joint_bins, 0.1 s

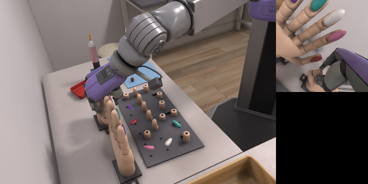R joints 17 88 240 -32 -59 21, 799 -320 908, -20 -28 -94, 81 -58 0, 0, tips 15 33 121, 16 64 122, 7 32 71, -7 29 64, -17 31 56. Torso joints 630. Base. Camera 1126 35 1312, -64 -47 -61, -52 85 -11

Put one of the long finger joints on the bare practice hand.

126 132 124 125 124 127 0 128 128 128 128 128 128 128 128 128 128 128 128 128 128 128 128 128 128 128
